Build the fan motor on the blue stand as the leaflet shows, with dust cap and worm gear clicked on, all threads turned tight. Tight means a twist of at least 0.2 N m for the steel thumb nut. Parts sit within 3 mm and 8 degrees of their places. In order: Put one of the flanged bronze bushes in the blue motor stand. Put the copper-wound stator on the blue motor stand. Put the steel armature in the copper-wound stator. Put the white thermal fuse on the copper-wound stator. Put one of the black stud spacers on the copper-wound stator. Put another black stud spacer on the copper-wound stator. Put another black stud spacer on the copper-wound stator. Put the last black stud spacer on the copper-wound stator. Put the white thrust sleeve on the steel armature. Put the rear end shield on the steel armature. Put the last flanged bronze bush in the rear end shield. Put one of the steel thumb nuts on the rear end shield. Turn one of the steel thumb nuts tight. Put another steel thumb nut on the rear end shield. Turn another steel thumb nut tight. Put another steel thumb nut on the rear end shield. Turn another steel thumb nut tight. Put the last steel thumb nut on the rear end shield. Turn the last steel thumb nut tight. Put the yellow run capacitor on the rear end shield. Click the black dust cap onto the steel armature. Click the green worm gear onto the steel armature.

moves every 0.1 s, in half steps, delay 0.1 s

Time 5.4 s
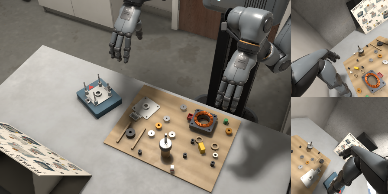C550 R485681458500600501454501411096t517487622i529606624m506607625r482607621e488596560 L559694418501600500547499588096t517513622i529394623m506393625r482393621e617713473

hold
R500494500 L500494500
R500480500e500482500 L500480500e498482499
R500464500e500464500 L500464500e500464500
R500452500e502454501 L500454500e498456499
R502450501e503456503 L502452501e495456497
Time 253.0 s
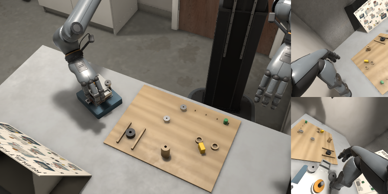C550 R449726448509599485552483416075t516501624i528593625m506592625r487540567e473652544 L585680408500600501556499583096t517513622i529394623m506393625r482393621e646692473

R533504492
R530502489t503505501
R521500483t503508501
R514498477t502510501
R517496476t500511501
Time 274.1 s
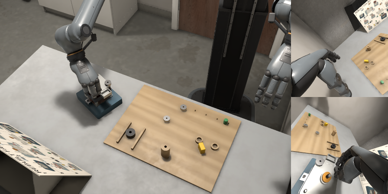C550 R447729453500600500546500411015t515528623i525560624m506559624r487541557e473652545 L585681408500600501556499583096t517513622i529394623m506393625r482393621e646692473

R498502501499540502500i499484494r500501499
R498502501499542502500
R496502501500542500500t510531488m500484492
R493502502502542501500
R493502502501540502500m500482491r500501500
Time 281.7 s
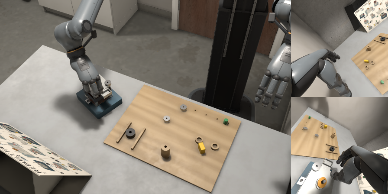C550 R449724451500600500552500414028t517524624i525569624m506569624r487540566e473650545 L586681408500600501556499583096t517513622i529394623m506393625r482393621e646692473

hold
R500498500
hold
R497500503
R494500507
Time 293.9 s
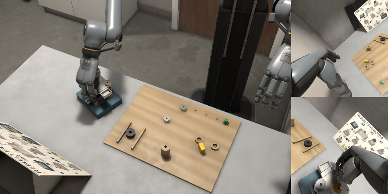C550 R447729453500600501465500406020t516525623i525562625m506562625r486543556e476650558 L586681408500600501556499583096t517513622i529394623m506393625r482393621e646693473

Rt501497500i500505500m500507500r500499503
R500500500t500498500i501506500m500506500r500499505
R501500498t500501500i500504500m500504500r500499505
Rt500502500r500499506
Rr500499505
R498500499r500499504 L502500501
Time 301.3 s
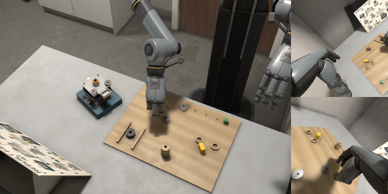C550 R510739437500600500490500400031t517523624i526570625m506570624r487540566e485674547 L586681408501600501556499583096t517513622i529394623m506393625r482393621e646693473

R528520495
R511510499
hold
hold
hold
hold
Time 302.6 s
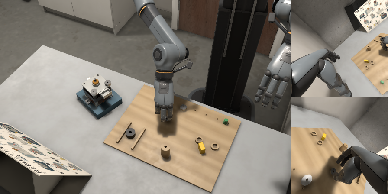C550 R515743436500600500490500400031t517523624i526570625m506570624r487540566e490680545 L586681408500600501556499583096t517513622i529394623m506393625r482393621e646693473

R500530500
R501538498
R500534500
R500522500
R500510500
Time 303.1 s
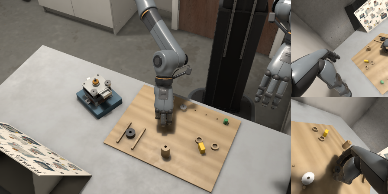C550 R515751436500600500490500400031t517523624i526570625m506570624r487540566e492682545 L586681408500600501556499583096t517513622i529394623m506393625r482393621e646693473

R500502500
hold
Rt500503500i500497500m500498500
Rt500506500i500495500m500495500
Ri500495500
Rt500505500i499495500m500495500
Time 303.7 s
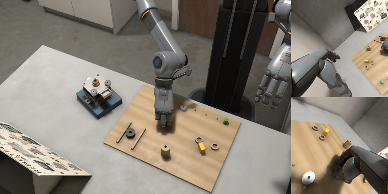C550 R515751436500600500490500400026t517526624i525568625m506568624r487540566e493683544 L586681408500600501556499583096t517513622i529394623m506393625r482393621e646693473

Rt500505500i499495500m500495500
Rt500499500i500499500m500495500
Rt500504499i500498499m500499499
Rt501511497i500495498m500498498r500501498
Rt501514496m500497498r500500497
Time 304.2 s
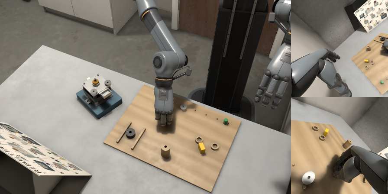C550 R515751436500600500490500400019t517528624i525564625m506564624r487540566e493683545 L586681409500600501556499583096t517513622i529394623m506393625r482393621e646693473

Rt501512497r500500497
Ri499494498m500495498r500500497
Rr500500497
Rt502511497m500494498r500500497
Rt502512497r500500497
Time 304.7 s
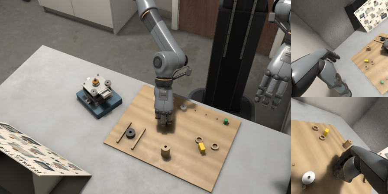C550 R515751436500600500490500400017t516530623i525563624m506564624r487540561e493683544 L586681408500600501556499583096t517513622i529394623m506393625r482393621e646693473

hold
R500498500t502513496i499493498r500501497
R500486500
R495470503
R475454510500504500500t502513496m500494498r500501499
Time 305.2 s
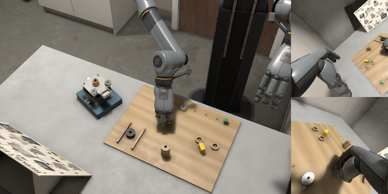C550 R515749436500600500490500400017t517531623i525563624m506564624r487541557e493682545 L586681408500600501556499583096t517513622i529394623m506393625r482393621e646693473

R451442520500508500500
R428442528500510500500e460444533
R414446535500512500500t502514496i499492498m500493498r500501500
R407452539500514500500
R405456539502516501500m500493497
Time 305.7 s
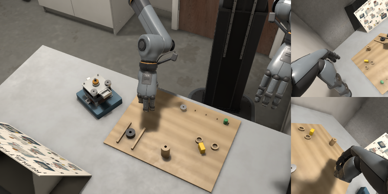C550 R498735443500600500482500402016t517531623i525564625m506564624r486543557e484671552 L586681409500600501556499583096t517513622i529394623m506393625r482393621e646693473

R403458538502516501500t501515496
R403460538500514500500
R402462540500514500500
R402462540499516502500
R403464538499514502500e491440525
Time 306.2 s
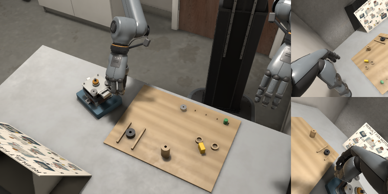C550 R474725452501600500470500405016t516531623i525563625m506564624r486543557e479654563 L586681408500600501556499583096t517513622i529394623m506393625r482393621e646693473

R402466540502514501500
R403472538502514501500
R405484537500514500500
R416508534499512502500
R432530529499510502500
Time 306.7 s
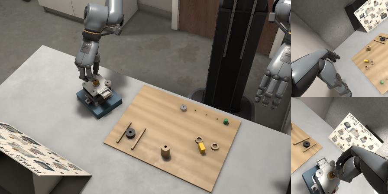C550 R445718463500600500456500410016t516531623i525563625m506564624r486543557e477640567 L586681408500600501556499583096t517513622i529394623m506393625r482393621e646693473

R456538519
R479532509
R496518501
R500506500502502501500
hold
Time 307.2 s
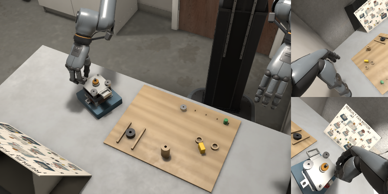C550 R437726466500600500453500412016t516531623i525563625m506564624r486543557e477644566 L585681408501600501556499583096t517513622i529394623m506393625r482393621e646693473

Rt503515496
hold
R498502499498500499500
R497504497
R499508498
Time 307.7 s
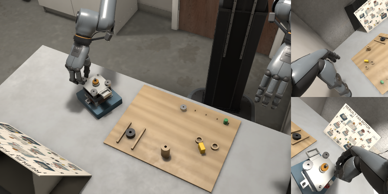C550 R437726466500600500453500412016t517531624i525563625m506563624r486543557e477644566 L586681409501600501556499583096t517513622i529394623m506393625r482393621e646693473

R500510500
R500510500
R500510500
R500508500
hold
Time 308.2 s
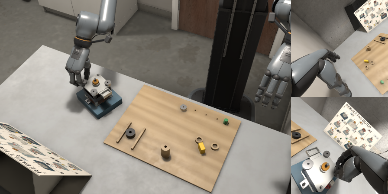C550 R437729466500600500452500412016t517531624i525563625m506563624r486543557e477646565 L586681409500600501556499583096t517513622i529394623m506393625r482393621e646693473

R500500500
hold
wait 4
R500500500500532500500
R500502500500564500500
R500500500499570502500
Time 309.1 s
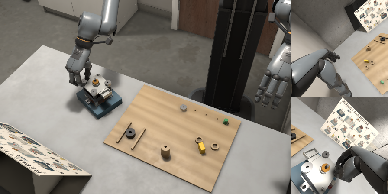C550 R437728466500600500439500420016t517531624i525563625m506563624r486543557e479650566 L586681408500600501556499583096t517513622i529394623m506393625r482393621e646693473

R500500500499564502500
R500502500500558500500
R500502500500556500500t501511496i500494498m500495498
R500502500500550500500t500504499i500498499m500498499
R502502501500540500500t500499500i500501500m500501500
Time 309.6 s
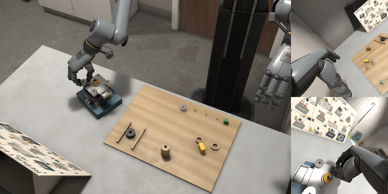C550 R437728465500600499408500461016t517530624i525563625m506563624r486543557e486668562 L586680408500600501556499583096t517513622i529394623m506393625r482393621e646693473

R501500502500524500500i500501500m500501500
R499500502500506500500t501498500i500502500m500502500
R500496500499486502500t500498500i500502500m500502500
R498490499498472506500t500494500i501505500m500506500r500499501e492474523
R497484497497468505500t500489500i501510500m500511500r500499505
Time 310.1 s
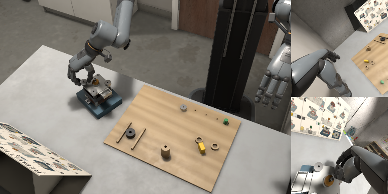C550 R436728465499600499404499473023t517527624i525567625m506567624r486543557e487671559 L586681408500600501556499583096t517513622i529394623m506393625r482393621e646693473

R495482495495466505500t500485500i501514500m500515500r500497507
R495486495497466505500t500483500i502516500m500517500r500498507
R495488495497468505500t500483500i502516500m500517500r500499505
R495492495495468505500i501511500m500510500
R493494494495466505500
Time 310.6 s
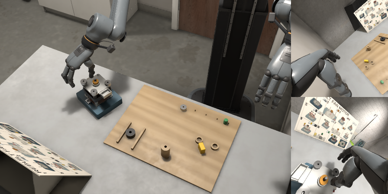C550 R435724464495600494417493445068t517505624i527589625m506590624r487540566e485664565 L586681408500600501556499583096t517513622i529394623m506393625r482393621e646692473

R493496496497468505500r500500501
R493496496496468507500
R493496494497468505500e485462508
R495496495497466505500e481456503
R495500495497466505500
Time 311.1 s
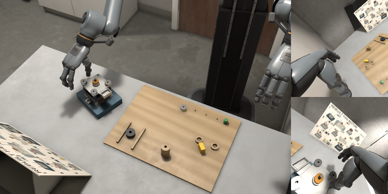C550 R433723462492599489438486423075t517501624i528592625m506592624r487540567e483656568 L586681409501600501556499583096t517513622i529394623m506393625r482393621e646692473

R495508497497470505500
R495510497497482503500
R498514499
R500508500
R502504501
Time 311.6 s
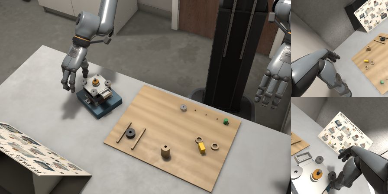C550 R432726461491599485454483413075t517501624i528592625m506592624r487540567e479650567 L586680408500600501556499583096t517513622i529394623m506393625r482393621e646693473

hold
hold
R506504485
R512506470
R511504466
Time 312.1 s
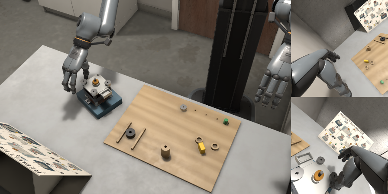C550 R433727460491599485453483413076t516500624i528592625m506592624r487540567e480651566 L586680409500600501556499583096t517513622i529394623m506393625r482393621e646693473

R506500471
R497498474t501507501
R485498477t501509501
R477498484t499510501
R471500492t497511501
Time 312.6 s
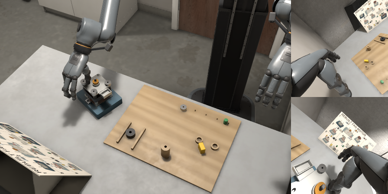C550 R434727453492599485453483413079t521496623i528592625m506592624r487540567e479655561 L586680409500600501556499583096t517513622i529394623m506393625r482393621e646693473

R472500505
R473498516t494505500
R483500526t494500500
R492500529t495496499 L499498502
R505502526t497493499
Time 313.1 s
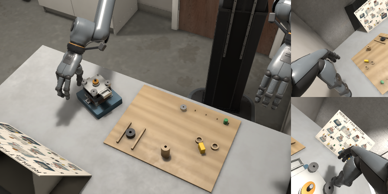C550 R428726455491599485453483413065t516511624i528592625m506592624r487540567e477652560 L586681408501600501556499583096t517513622i529394623m506393625r482393621e646693473

R513502522t499490499
R523502514t501487499 L502500501
R527502507t503487500
R530500498t506488500
R527498484t507494500 L504500499
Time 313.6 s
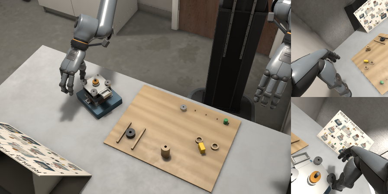C550 R431727459491599485453483413076t511499623i528592625m506592624r487540567e479652565 L585680409501600501556499583096t517513622i529394623m506393625r482393621e646693473

R517498476t507498500
R507500475t504502500
R494500476t503504501
R486500484t501505501
R480498490t499506501
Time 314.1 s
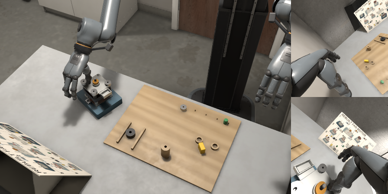C550 R434727453491599485453483413080t521495623i528592625m506592624r487540567e479655562 L586680408500600501556499583096t517513622i529394623m506393625r482393621e646693473

R476500498t497506501
R474500505t495506500
R474500514 L498500501
R477500525t492502500 L495500503
R487500532500498500500t490498500 L495498503
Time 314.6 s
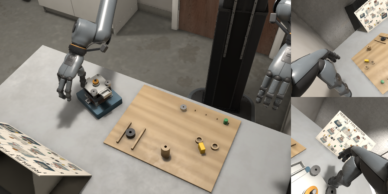C550 R430726452491598485453483414070t524505624i528592625m506592624r487540567e477654559 L586681408500600501556499583096t517513622i529394623m506393625r482393621e646693473

R503502534t491494499
R515504529t492490499 L501498502
R524502519t497487499
R528502505t501487499 L504500501
R526502495t504490499
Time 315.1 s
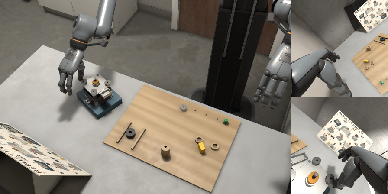C550 R430726459491598485453483413073t509503623i528592625m506592624r487540567e479652564 L585680409501600501556499583096t517513622i529394623m506393625r482393621e645693473

R524502486t506494499 L504500499
R518500478t507498500
R509498475t505502501e494502484
R497498474t505504501e489498478
R487498478t503507501e489498478
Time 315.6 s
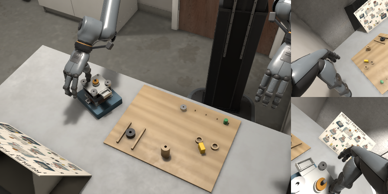C550 R435727455492599485453483413083t517493622i528592625m506592624r487540567e479654563 L586680409500600501556499583096t517513622i529394623m506393625r482393621e646693473

R479500486t501508501e491496481
R474500497t498508501e492492485 L496500499
R473500507t496507501
R473500516t494505500
R481500526t492501500
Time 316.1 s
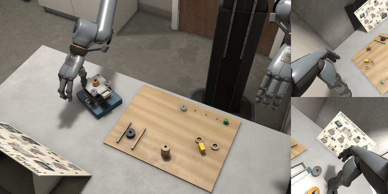C550 R431726452492598485453483413073t523503624i528592625m506592624r487540567e477653559 L586681408500600501556499583096t517513622i529394623m506393625r482393621e646692473

R489502532t493498499
R502504532t494494499 L499498502
R514502526t496489499
R522502518t499487499
R527502509t502486499 L504500501
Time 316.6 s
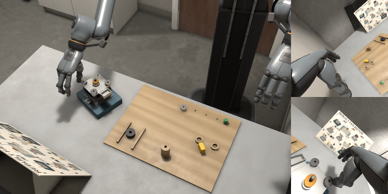C550 R429726458491598485453482413067t511509623i528592625m506592624r487540567e478650563 L585680408501600501556499583096t517513622i529394623m506393625r482393621e646692473

R524498511t505488499
R515494512t507493500
R506496510t504499501 L504500499
Rt502504501
Rt500506501
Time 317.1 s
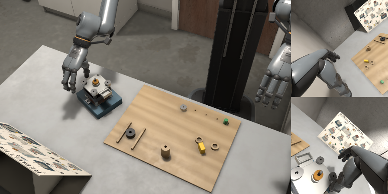C550 R433726461491598485453483413080t517496623i528592625m506592624r487540567e480651567 L586680409500600501556499583096t517513622i529394623m506393625r482393621e646693473

R499500504 L498500499
Rt500502500 L498500499
hold
hold
hold
R506504485
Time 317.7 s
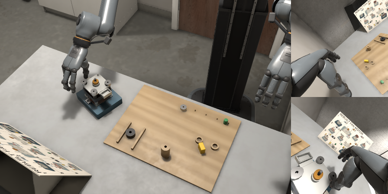C550 R433726461492598485453483413075t517501624i528592625m506592624r487540567e480650567 L586681408500600501556499583096t517513622i529394623m506393625r482393621e646692473

R512508470
R511506468
R506502471t501504501
R495500474t502506501
R486500476t501508501
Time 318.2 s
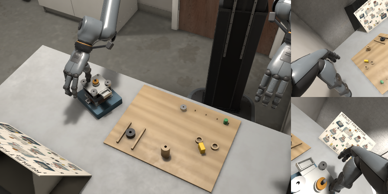C550 R435727456492599485453483413080t516495623i528592625m506592624r487540567e479654563 L586680409500600501556499583096t517513622i529394623m506393625r482393621e646692473

R477498484t500510501
R473498493t497510501
R472500505t495507501
R475500516t494503500
R485500525t495499500
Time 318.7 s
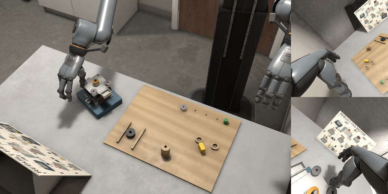C550 R430727452492599485453483413069t518507624i528592625m506592624r487540567e477654559 L586681408500600501556499583096t517513622i529394623m506393625r482393621e646692473

R495500528t497496499
R505500526t498493499
R513500522t499489499
R523502514t501486499
R529502508t503485499
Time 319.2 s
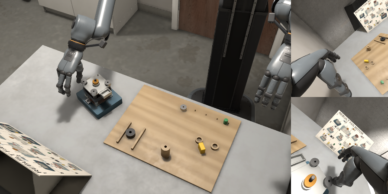C550 R429726458491598485454482413065t512511624i528592625m506592624r487540567e478651563 L585681408501600501556499583096t517513622i529394623m506393625r482393621e646692473

R532502496t506485499
R529500485t508491500
R517498476t507497500
R507500473t503502501 L502500499
R496500476t501505501 L500500500
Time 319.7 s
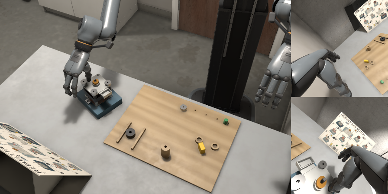C550 R435727456491598485453483413082t518494623i528592625m506592624r487540567e480654564 L586680408500600501556499583096t517513622i529394623m506393625r482393621e646692473

R486500484t499506501 L498500501
R480498490t498507501
R476498496t497507500
R474500505t495507500
R472498513t492507500 L498500499
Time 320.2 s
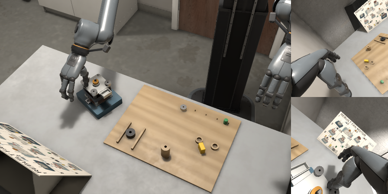C550 R432727452492599485453483414076t523500624i528592625m506592624r487540567e478655559 L586681408500600501556499583096t517513622i529394623m506393625r482393621e646692473

R471496517t491502500 L496500501
R474490514t495503500i500498500m500497500
R489486510504498499500t499507500i499492500m500491500
R504486507507500496500t501511500i499488500m500488500
R516488509507500496500t501510500i499489500m500488500 L504500499
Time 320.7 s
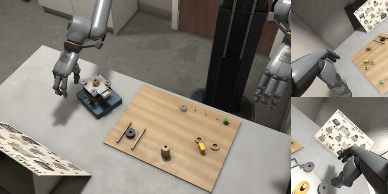C550 R426725455492599487453485413060t516510624i527587625m506586624r487540567e476649559 L585681409501600501556499583096t517513622i529394623m506393625r482393621e646692473

R523490516507500496500t501509500i499489500m500488500
R523490523509500496500t501509500i499488500m500489500e495458511
R522492525509500496500t500501500i500498500m500499500e494458507
R523494523508500494500t500507498i500496499m500497499r500500498e498468508
R523498521508500494500t500502500i500497500m500497500r500501500e500476508
